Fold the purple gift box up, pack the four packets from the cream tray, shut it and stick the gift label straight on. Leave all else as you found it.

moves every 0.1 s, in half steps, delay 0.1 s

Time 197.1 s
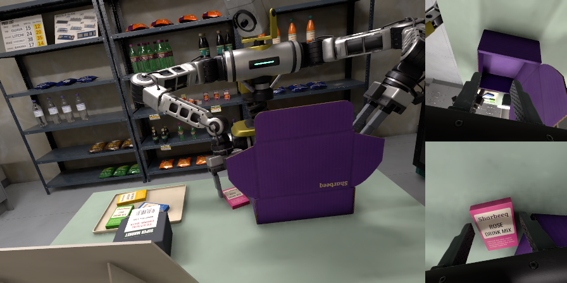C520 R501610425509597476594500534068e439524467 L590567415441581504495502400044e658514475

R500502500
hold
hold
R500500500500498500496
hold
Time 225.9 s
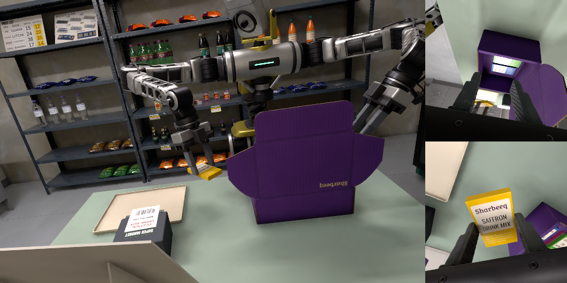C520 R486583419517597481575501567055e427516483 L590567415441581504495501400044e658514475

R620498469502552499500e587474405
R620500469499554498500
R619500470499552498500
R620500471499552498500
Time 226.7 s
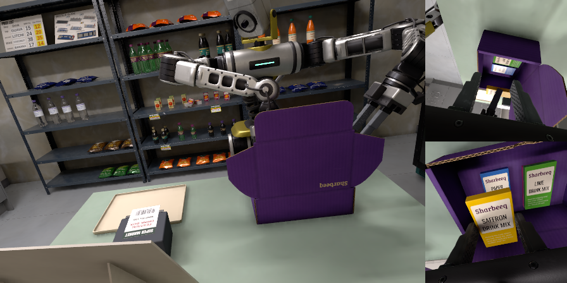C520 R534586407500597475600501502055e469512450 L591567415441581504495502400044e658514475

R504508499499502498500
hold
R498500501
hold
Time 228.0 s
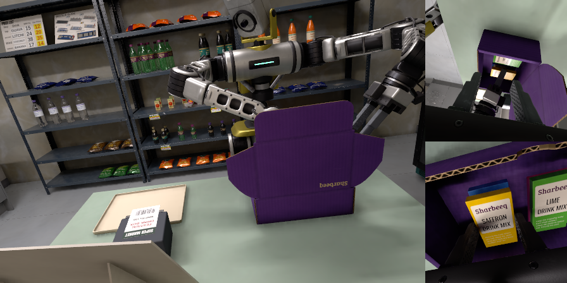C520 R535604406500597474600500500055e475522448 L590567415441581504495501400044e658514475

hold
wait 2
R500500500500500500500
hold
hold
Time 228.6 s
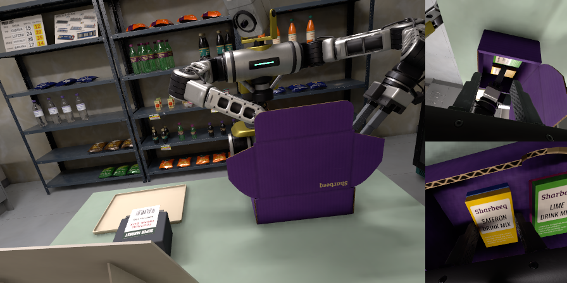C520 R535606406500597474600500500055e475524448 L590567415441581504495501400044e658514475

hold
R500502500500500500515
hold
hold
hold
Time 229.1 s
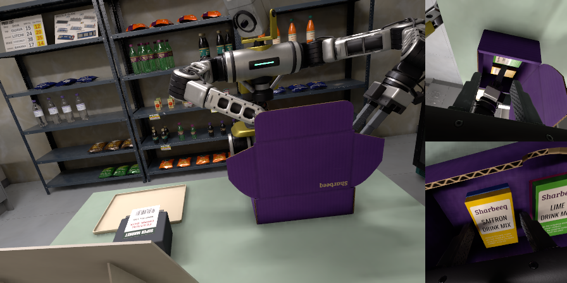C520 R535607406500596474600500500070e475524448 L590567415441581504495502400044e658514475

R500492500
R500478500
R500454500
R497420500
R481404503500492500500e468446512
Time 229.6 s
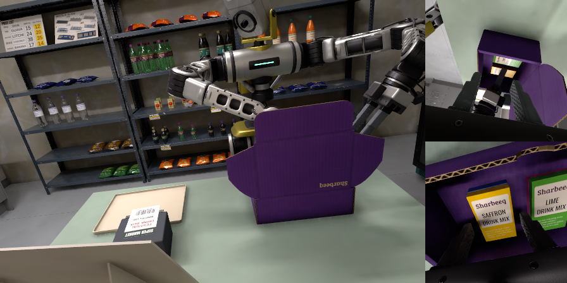C520 R535601406500596474600500500070e474521448 L590567415441581504495502400044e658514475

R450412509497476497500e425448529
R421434515494462492500e391466548 L500500497
R404458516492452488500 L501496492
R405472512492448488500 L503494482
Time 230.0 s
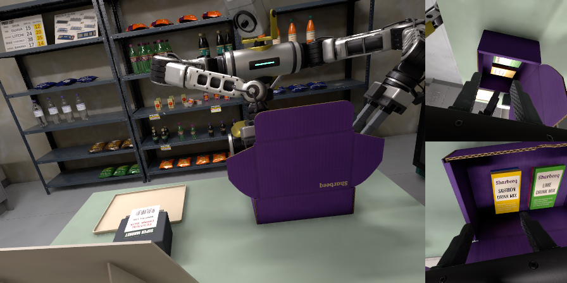C520 R525583408507596472599497516070e458511454 L590567414441581504495501400044e658514475

R422476501492446491500 L507492468500498500500
R437476488491446492500 L511490457
R452474478491448489500 L511488451503498500500
R461472473491448489500 L510488450503496500500
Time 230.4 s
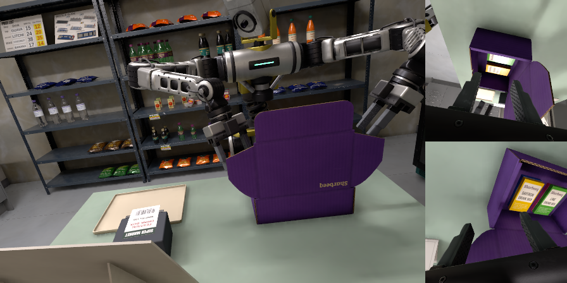C520 R507577409527592472584492554070e438514469 L592565408441581504496502400044e654514471

R466472469492446491500e489506512 L510488450
R468472469492446491500 L513488450500498500500e460494468
R468470469491446489500 L513488450
R468472469491446489500 L507492452500496500500
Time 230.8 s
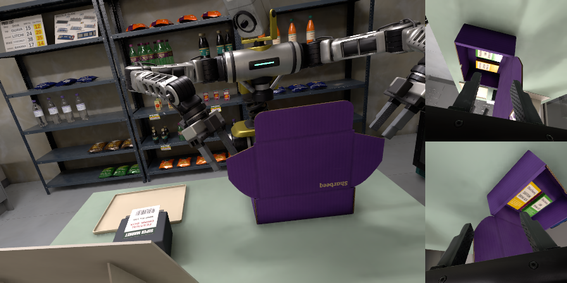C520 R499570402544588481555490583070e435516472 L594563397441581504498503400044e646514464

R470472468489446491500 L498506454
R477474464489448491500 L489520462
R497482453492452491500 L479532481
R522500452494462492500 L473538496
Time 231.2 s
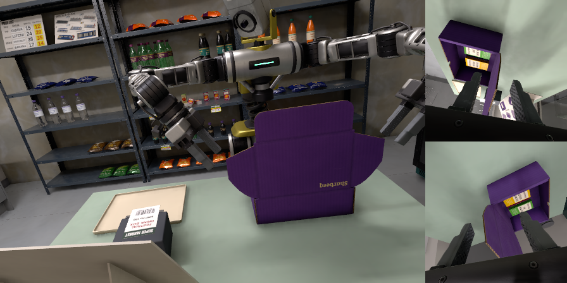C520 R493564395556583495518494598070e440519466 L594563387441580503499503400044e635517457

R547532466495482497500 L476536499
R553550482497496500500 L479530500
R538542492 L483518501
R519526497 L491510502
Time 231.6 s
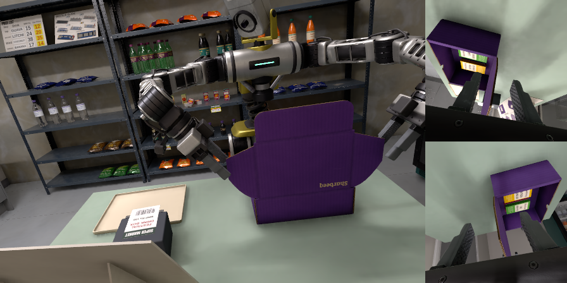C520 R501569387559581503500496600070e453523456 L589571387441581503499503400044e633521456

R508512501
L500500500
hold
hold
